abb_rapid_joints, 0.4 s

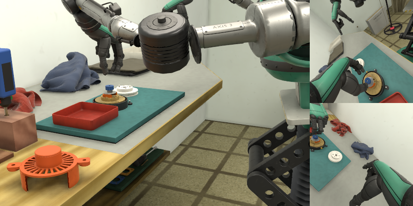R joints 50 78 -16 132 -106 91 -135, 429 -279 208, 0 0 -100, 100 0 0, 72, tips 15 -12 123, 16 105 124, 6 44 74, -10 40 67, -22 39 60. L joints 87 22 -63 66 104 -89 -61, 551 27 134, 0 0 -100, 25 97 0, 32, tips 15 -23 125, 24 -70 125, 7 -70 125, -10 -40 66, -22 -39 60. Torso joints 231. Base. Camera 170 1009 339, 24 -93 -28, -97 -24 -2
T_ROB_R: MoveAbsJ [50.2,77.6,-16.1,132.4,-106.3,90.6,-135.4], vmax, fine, tool0;
T_ROB_R: g_MoveTo 71.9;
T_ROB_R: Set_thumb [15.1,-12.3,123.0];
T_ROB_R: Set_index [15.6,105.5,123.8];
T_ROB_R: Set_middle [5.9,43.7,74.4];
T_ROB_R: Set_ring [-10.1,39.8,66.5];
T_ROB_R: Set_little [-21.7,39.2,60.1];
T_ROB_L: MoveAbsJ [87.0,21.6,-63.1,66.2,104.0,-88.9,-60.8], vmax, fine, tool0;
T_ROB_L: g_MoveTo 32.1;
T_ROB_L: Set_thumb [15.0,-23.2,124.6];
T_ROB_L: Set_index [23.6,-70.3,125.1];
T_ROB_L: Set_middle [6.8,-70.5,125.0];
T_ROB_L: Set_ring [-10.0,-40.0,66.1];
T_ROB_L: Set_little [-21.7,-38.9,59.8];
Set_torso [230.8];
Set_base [0.0,0.0,0.0];

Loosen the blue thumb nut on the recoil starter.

T_ROB_R: g_MoveTo 71.8;
T_ROB_R: Set_thumb [14.9,-12.0,123.1];
T_ROB_R: Set_index [15.7,105.6,124.2];
T_ROB_R: Set_middle [5.9,43.6,74.3];
T_ROB_R: Set_ring [-9.9,40.4,67.2];
T_ROB_R: Set_little [-21.0,39.2,60.8];
T_ROB_L: MoveAbsJ [88.5,12.2,-64.2,49.8,104.7,-98.1,-81.4], vmax, fine, tool0;
T_ROB_L: g_MoveTo 32.0;
T_ROB_L: Set_thumb [15.4,-23.3,124.1];
T_ROB_L: Set_index [23.5,-70.3,125.1];
T_ROB_L: Set_middle [6.8,-70.6,125.0];
T_ROB_L: Set_ring [-10.0,-40.1,66.8];
T_ROB_L: Set_little [-21.5,-38.9,59.9];
Set_base [0.1,-0.1,0.0];
